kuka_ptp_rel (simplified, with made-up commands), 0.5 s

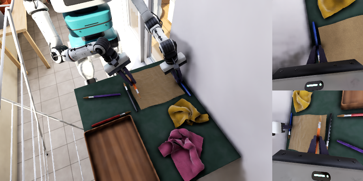R joints 40 -3 -43 88 28 -87 55, 521 96 73, 32 40 -86, -1 -91 -42, 12. L joints 38 21 -21 78 9 -102 8, 575 365 20, 18 33 -93, 0 -94 -34, 11. Torso joints 376. Base. Camera 1050 -75 784, -54 19 -82, 38 92 -3

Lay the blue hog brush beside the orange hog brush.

R: PTP_REL {A1 -0.04, A2 0.03, A3 0.00, A4 0.10, A5 -0.01, A6 -0.02, A7 0.02}
R: GRIP(0.0)
L: PTP_REL {A1 1.43, A2 -0.45, A3 -0.09, A4 2.10, A5 -0.01, A6 -3.51, A7 0.13}
L: GRIP(8.1)
